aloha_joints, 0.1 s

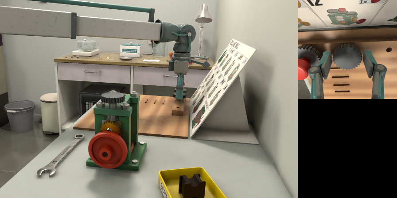R joints -29 87 264 264 0 -87 30, 912 481 56, 0 0 -100, -1 -100 0, 59. Torso joints 653. Base. Camera 931 -569 336, -13 95 -28, 99 14 3
[-0.509, 1.511, 0.264, 0.264, 0.001, -1.512, 0.523, 0.61, 0.653, 0.000, 0.000, 0.000]

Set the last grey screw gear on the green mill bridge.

[-0.509, 1.512, 0.264, 0.264, 0.001, -1.513, 0.523, 0.19, 0.653, 0.000, 0.000, 0.000]
